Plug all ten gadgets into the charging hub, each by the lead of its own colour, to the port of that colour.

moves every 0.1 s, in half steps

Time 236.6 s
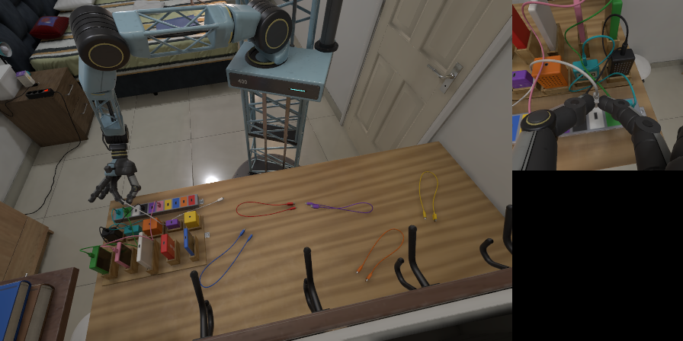C554 R355723378505566425400506498001t500484675i530626655m500509677r470626655e400574411

R502522503501494507500
R503542508500488513500
R502552509498488514500
R502548509498488514500
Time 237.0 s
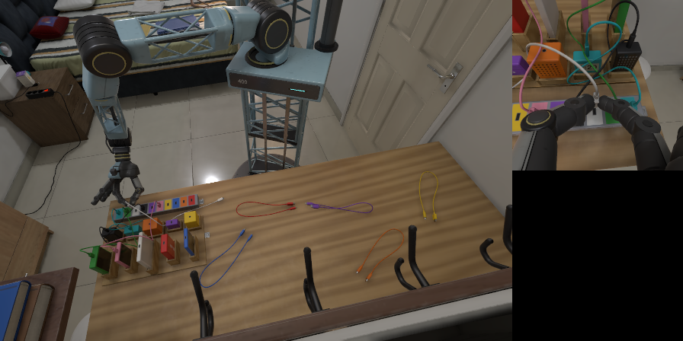C554 R355730379506566425400499491001t500484675i530626655m500509677r470626655e398580411

R502538506500492510500
R501524502
R500514500
R500510500
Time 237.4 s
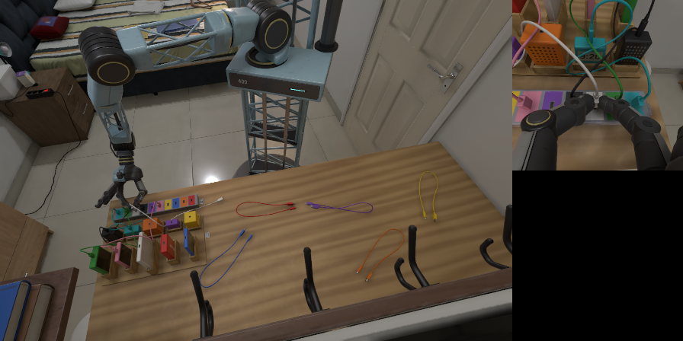C554 R355737380506566425401495488001t500484675i530626655m500509677r470626655e397586411

R500510500
R500510500
R500508500
hold
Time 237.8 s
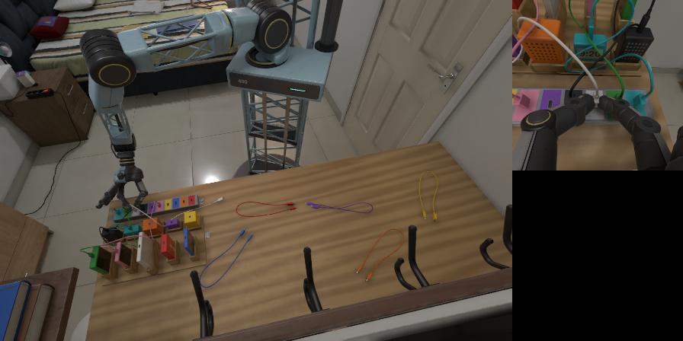C554 R355738380506566425401494488001t500484674i530626655m500509677r470626655e397588411

hold
R502510499
R500518497
R502522496
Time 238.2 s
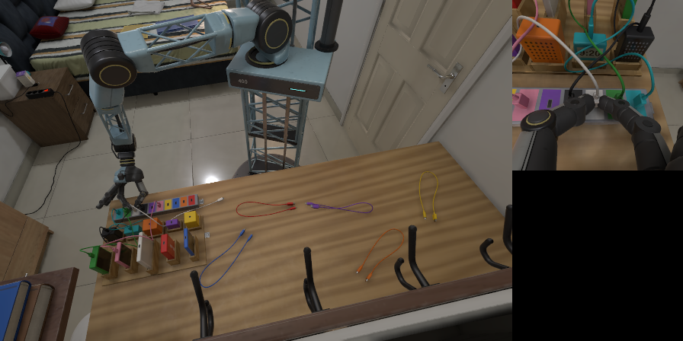C554 R355739380506566425401494488001t500485674i530626655m500509677r470626655e397588412

R502524496
hold
hold
R500508497t500516493m500476487
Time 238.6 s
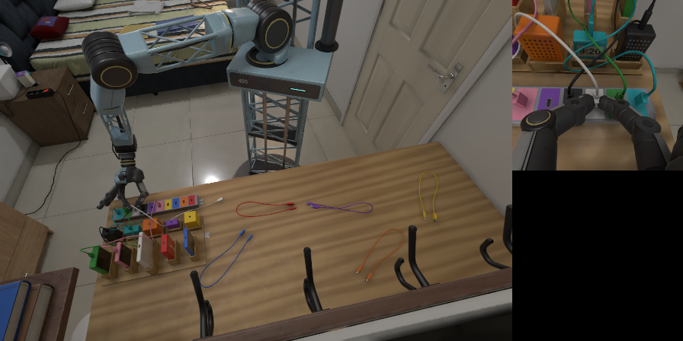C554 R355740380506566425401494488001t500485674i530626655m500509677r470626655e397589412

R502502499t500499500m500499500
R500500500m500500501
R500496503t500499500m500500499
R501492507m500499500
